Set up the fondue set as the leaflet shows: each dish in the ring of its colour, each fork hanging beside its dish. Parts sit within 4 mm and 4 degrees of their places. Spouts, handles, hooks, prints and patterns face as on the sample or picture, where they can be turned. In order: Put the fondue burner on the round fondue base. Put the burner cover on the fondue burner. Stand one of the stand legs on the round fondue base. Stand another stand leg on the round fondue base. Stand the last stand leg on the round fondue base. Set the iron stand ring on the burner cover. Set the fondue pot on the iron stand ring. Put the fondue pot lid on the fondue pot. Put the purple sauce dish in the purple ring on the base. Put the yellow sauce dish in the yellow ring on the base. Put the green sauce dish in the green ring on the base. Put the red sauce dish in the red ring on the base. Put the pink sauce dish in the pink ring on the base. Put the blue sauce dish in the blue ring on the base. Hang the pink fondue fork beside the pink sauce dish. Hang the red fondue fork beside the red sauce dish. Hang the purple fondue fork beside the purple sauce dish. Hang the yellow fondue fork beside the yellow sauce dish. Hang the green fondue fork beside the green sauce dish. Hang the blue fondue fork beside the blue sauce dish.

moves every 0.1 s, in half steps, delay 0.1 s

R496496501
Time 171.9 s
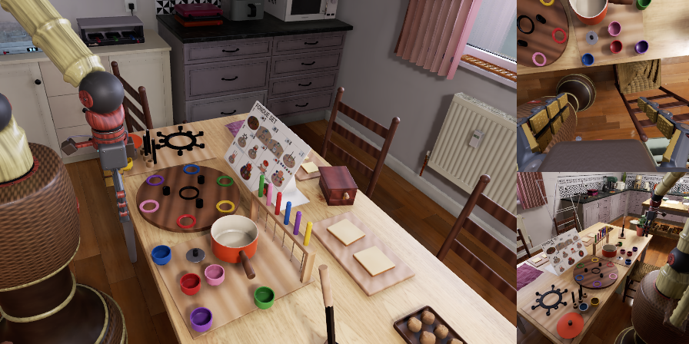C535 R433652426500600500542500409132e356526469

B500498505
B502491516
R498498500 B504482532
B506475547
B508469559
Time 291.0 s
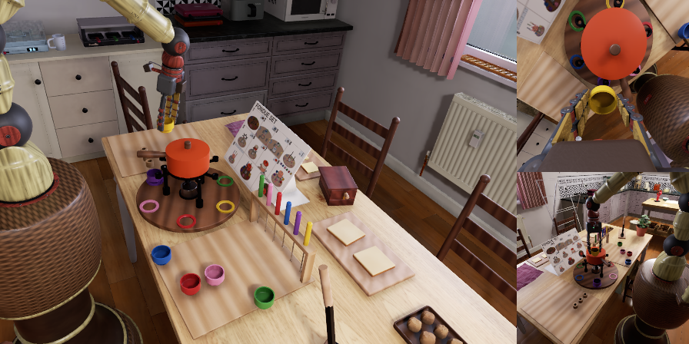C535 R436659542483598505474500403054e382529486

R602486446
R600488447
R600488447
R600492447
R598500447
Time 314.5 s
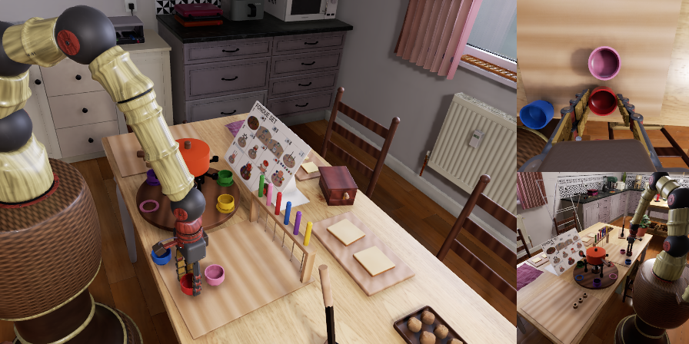C535 R473720426500600500557500418054e423560442

hold
hold
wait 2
R498490500
R496478503
R496458511500496500500
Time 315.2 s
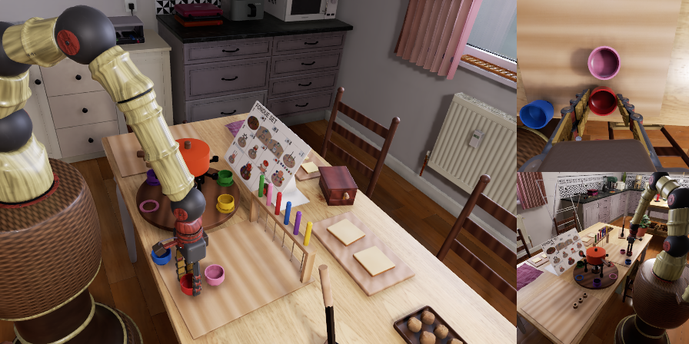C535 R473719426500600500557500418054e423560442

R492444522500492500500
R486444547500484500500
R481456573500476500500
R479474593500470502500
R478488600502466502500
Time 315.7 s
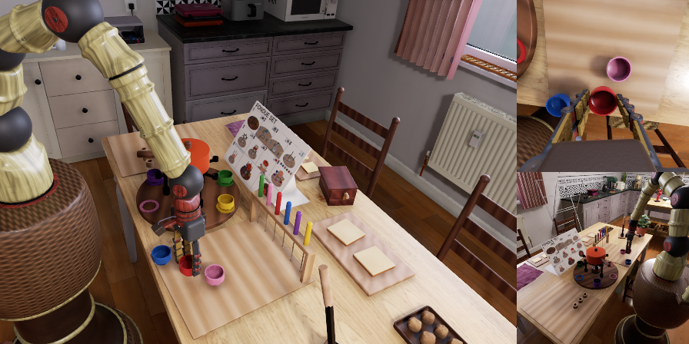C535 R472709433500600499564499423054e415551449

R476496602502466502500
R474496602502466500500
R475496604502464500500
R475496604502464500500
R474496602502466502500
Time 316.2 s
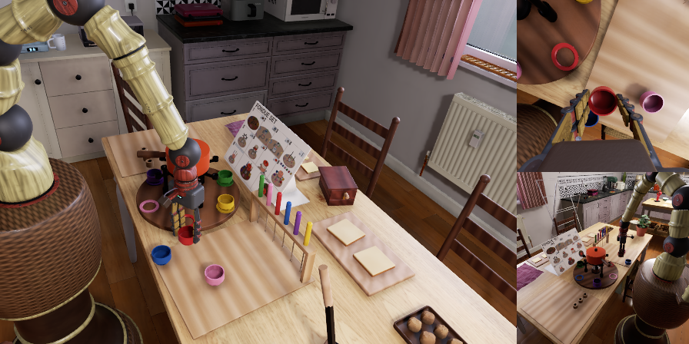C535 R466706463500600499586499449054e412547464

R476500600504470501500
R482502587504476499500
R485506570502482500500
R491514549502488500500
R496520531
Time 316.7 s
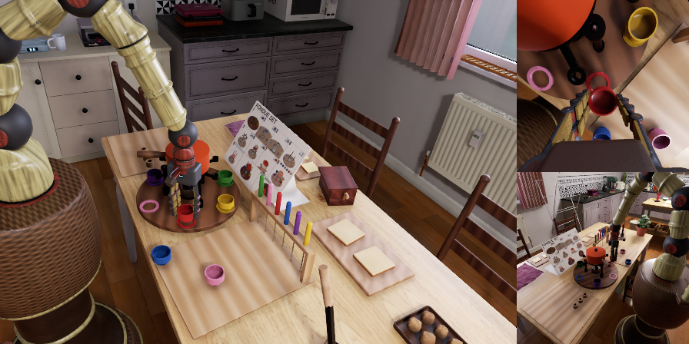C535 R461707486500600499596500471054e410547477

R497516515
R497508505
hold
hold
hold
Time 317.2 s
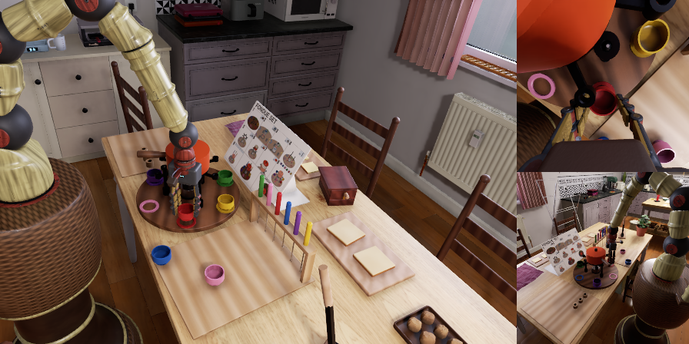C535 R460711492500600500597500474054e412550479

hold
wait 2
R496504499
R495512497
R495518497
R496518499
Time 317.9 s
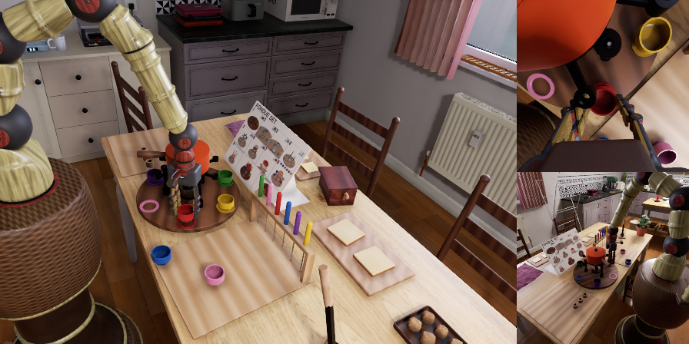C535 R460713491500600500597500474054e413551479

R496514501
R498506500
R498502500
hold
hold
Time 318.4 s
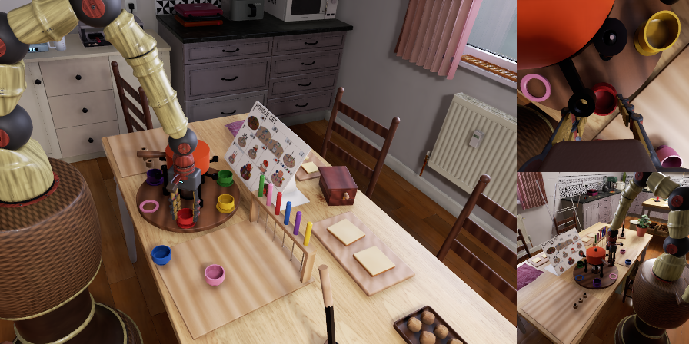C535 R460716491500600500597500474054e415553480

R498500498500500500513
hold
hold
hold
R498496500
hold
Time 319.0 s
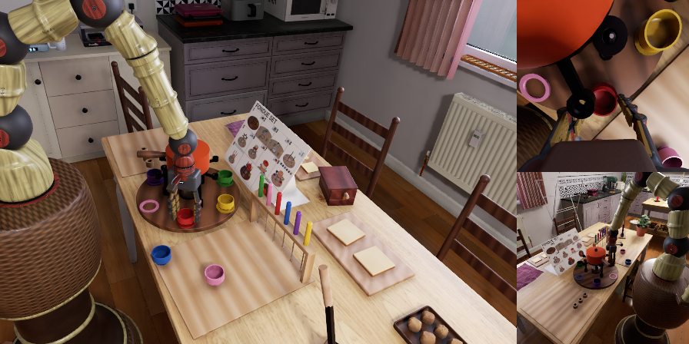C535 R460717491500600500597500474066e415553480

hold
hold
R498490498
R498480498
R499460494
R502438489500502500500
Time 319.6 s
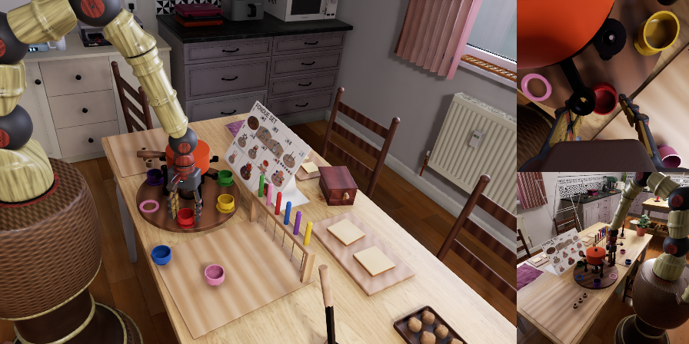C535 R460716491500600500597500474067e414552480

R506418479
R512408467500504500500
R523412449500506500500
R530430431500508502507
R539458417498510502500
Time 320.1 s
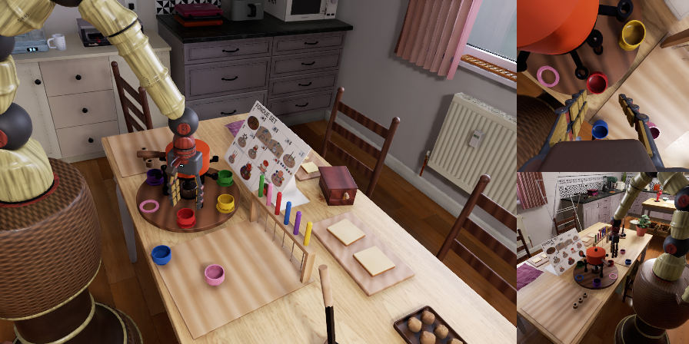C535 R463695484501600501596500471067e403540473

R548486410498512500500
R548512408498514500500
R548526410498514500500
R546536410498512498500
R547538412498512498500
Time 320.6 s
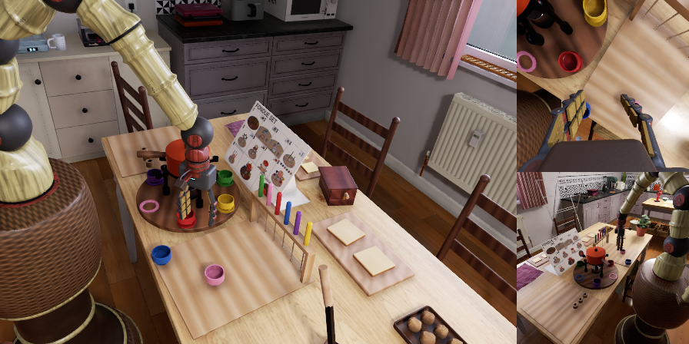C535 R475693461499600501592501461074e409543462

R545540412498512498500
R543540417498512498500
R536538430498510498500
R527532446500508498500
R513530469
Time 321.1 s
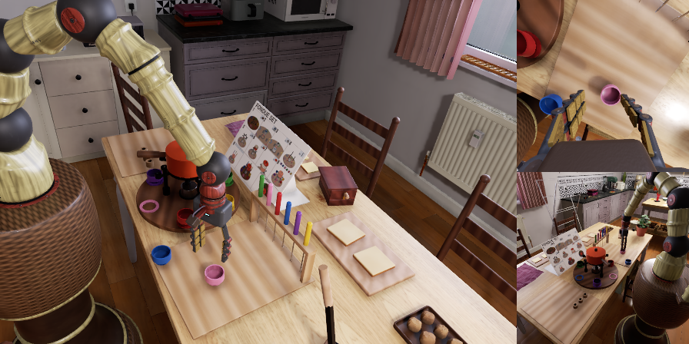C535 R487703439499600501588501452074e422553451

R502528487498502498500
R498520500
R498510502
hold
R498498498
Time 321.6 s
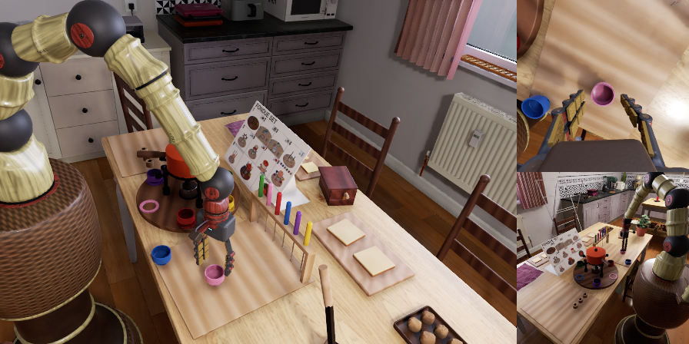C535 R489710435500600500586500450074e426558449

hold
hold
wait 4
R498500500
R498508500
R496522501
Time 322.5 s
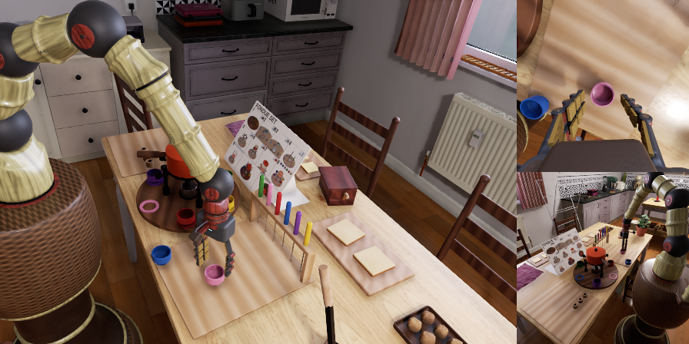C535 R489711435500600500586500450074e426558448

R496532501
R496532501
R498524500500500500460
R498514500500500498460
R496506501500500498460
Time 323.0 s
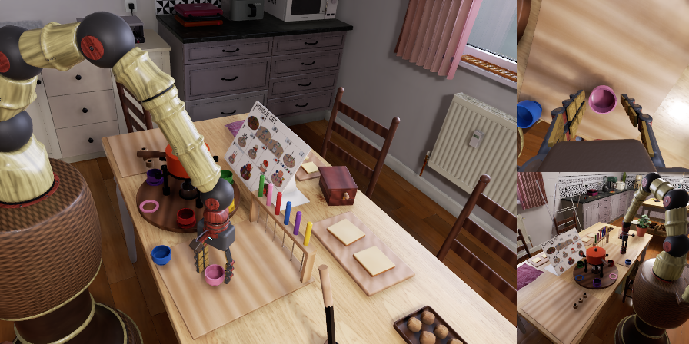C535 R489718435499600500586500450074e430563448

R496500501
R498496498500500500460
R498496498500500500460
R498496500500500500460
R498496500500500500490
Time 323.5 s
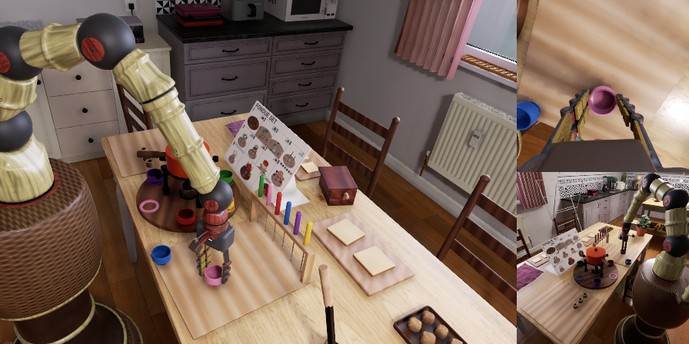C535 R489719435500600500586500450055e430564448

R498496500500500500490
R498496498500500500490
hold
hold
hold
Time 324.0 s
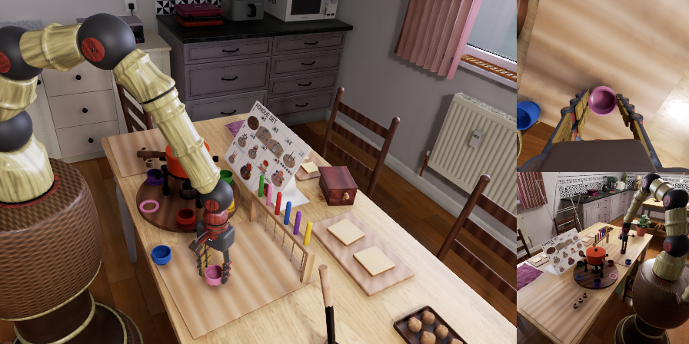C535 R489719435500600500586500450054e430564448

hold
R494490503
R491482508
R476474523
R455468541
R436468559
R426472571
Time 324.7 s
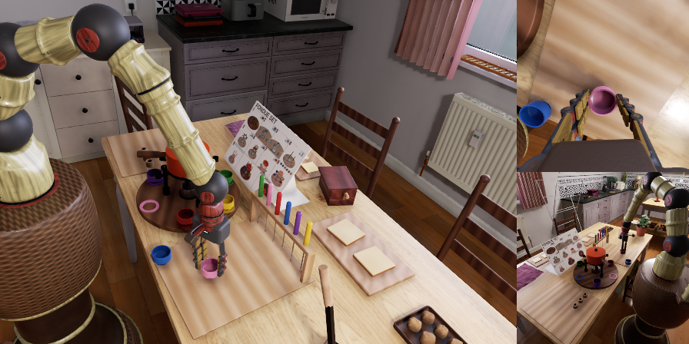C535 R484715440500600500586500450054e426559451

R419480578
R419484578
R419488578
R419488578
R417488579
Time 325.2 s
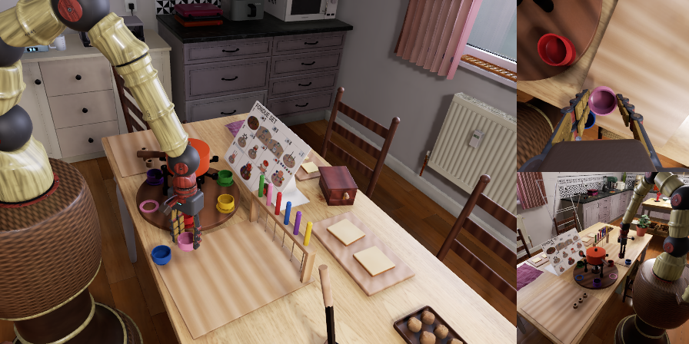C535 R464710460501600499586499450054e414549462

R415488579
R417488581
R419490580
R419490580
R419490580
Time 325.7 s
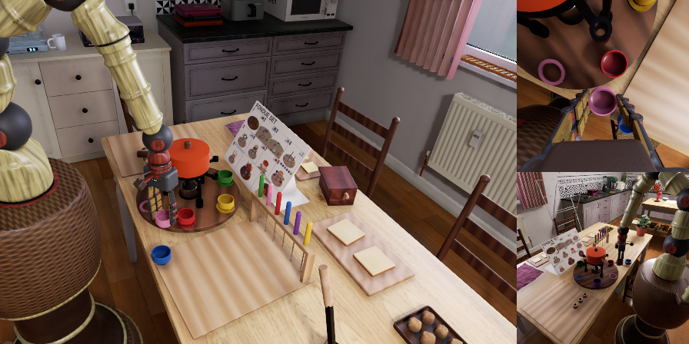C535 R445708480501600499586499450054e401543474

R424490581
R429494578
R449498564
R471504550
R496512533
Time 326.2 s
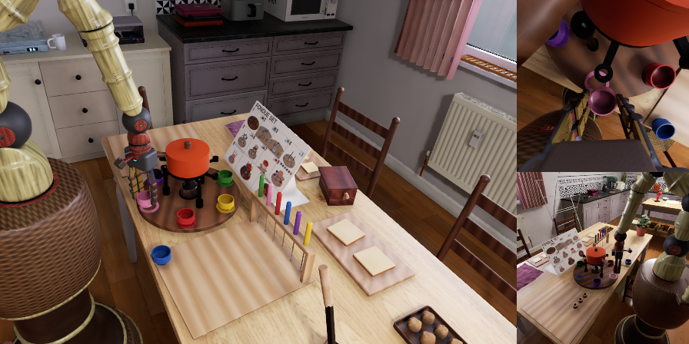C535 R424707502501600499587499450054e391540485

R512518520
R514516508
R506510501
hold
R498498498
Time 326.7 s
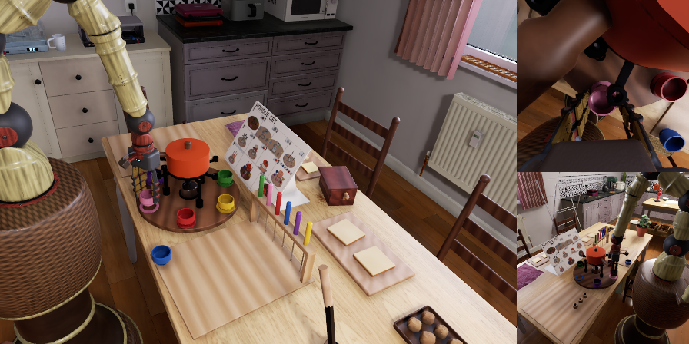C535 R425711507500600500587500450054e394543489

hold
hold
hold
hold
R500498498
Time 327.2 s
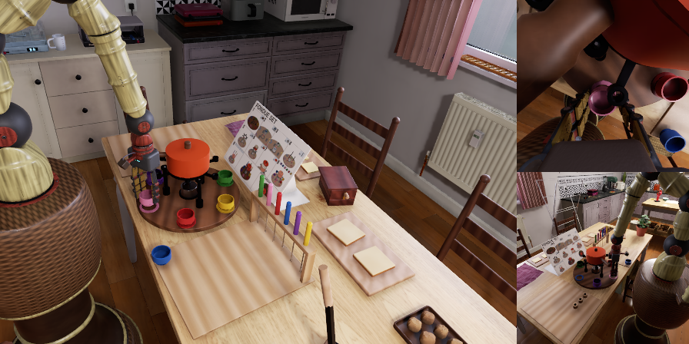C535 R425711507500600500586500450054e395544489

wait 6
R500504498
R500510498
R500516498
R500516500
R498514498
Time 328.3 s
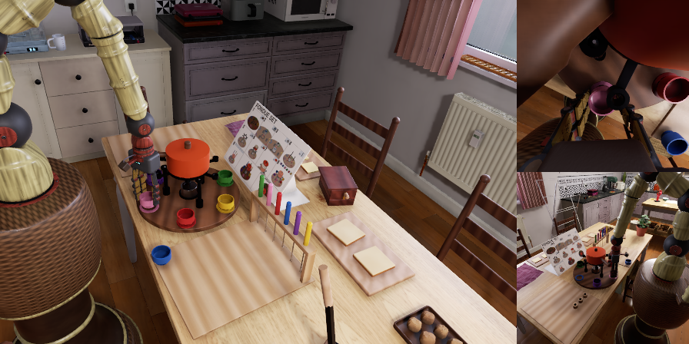C535 R426714507500600500586500450054e397545490

R498508498
hold
R500500498
hold
hold
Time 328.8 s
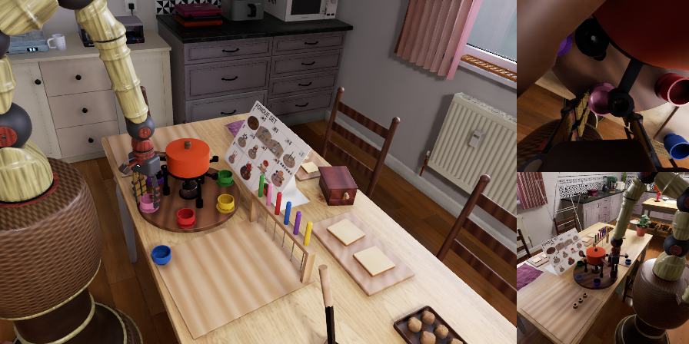C535 R425716507500600500586500450054e398547491

R500500498500500500513
hold
hold
hold
hold
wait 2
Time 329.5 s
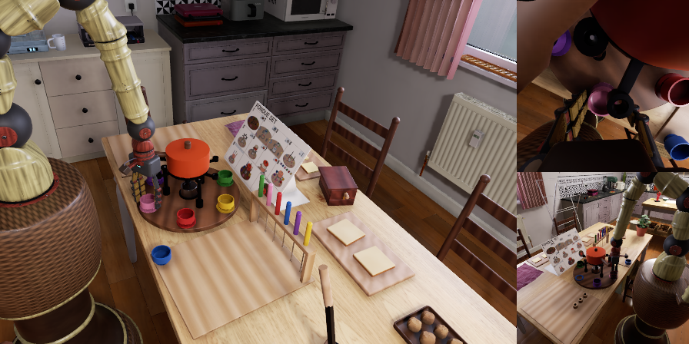C535 R426716507500600500586500450067e398547491

hold
R498490498
R495482497
R494462489
R494444479500500500507
R502438459
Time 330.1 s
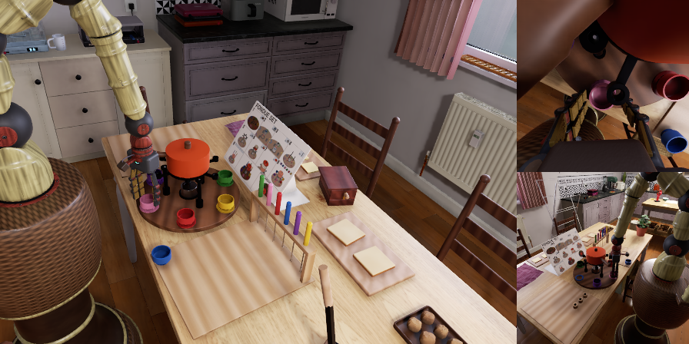C535 R425711506500600500586500450067e395544489

R513446439
R528468420
R540488407
R542502400
R544506400
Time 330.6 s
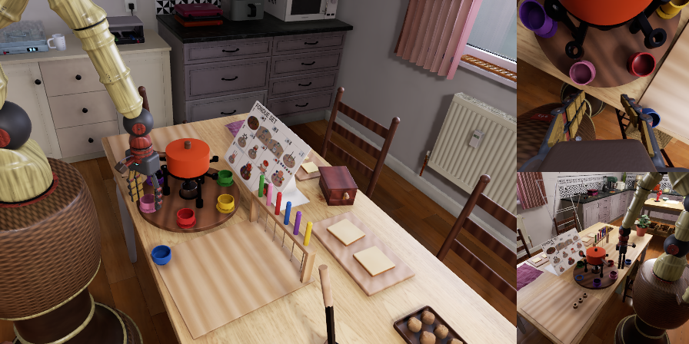C535 R430702489500600501587500450074e390537476

R544506400
R544506400
R541508403
R542508407498500498500
R534510422
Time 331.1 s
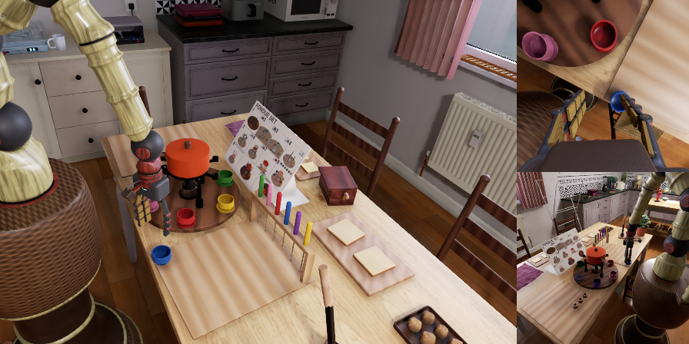C535 R443704461500600501587501450074e398540463

R525512440
R514518465
R504522487
R498518498
R498512500
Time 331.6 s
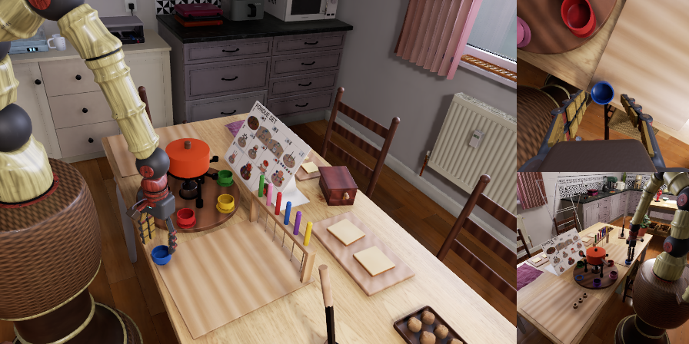C535 R448709451500600500587500450074e405544456

R498504498
hold
hold
hold
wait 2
R496496501
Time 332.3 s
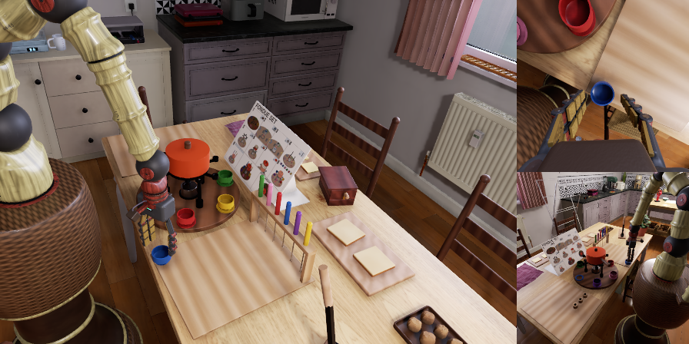C535 R448710450500600500587500450074e406545456

hold
hold
R498498500
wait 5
R498502500
R498508502
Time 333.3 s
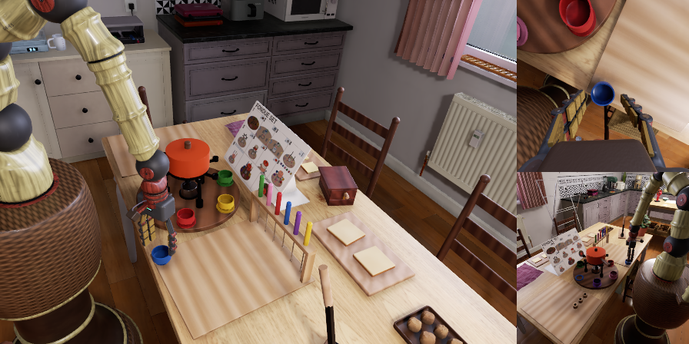C535 R448710451500600500587500450074e406545456

R498522502
R498532502
R498532500
R496526501500500500460
R496516501500500500460
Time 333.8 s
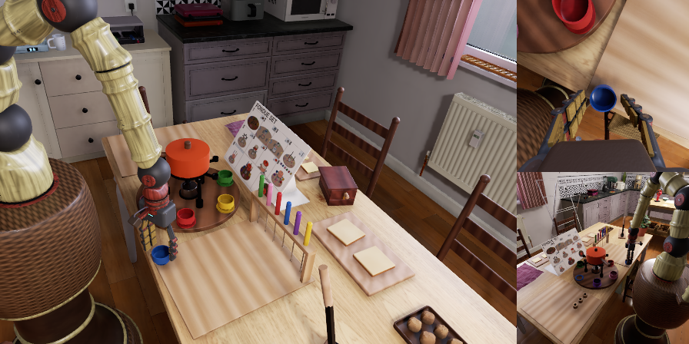C535 R448717451500600500587500450074e411550456

R498506500500500498460
hold
hold
R498496498500500500460
R498498498500500500460
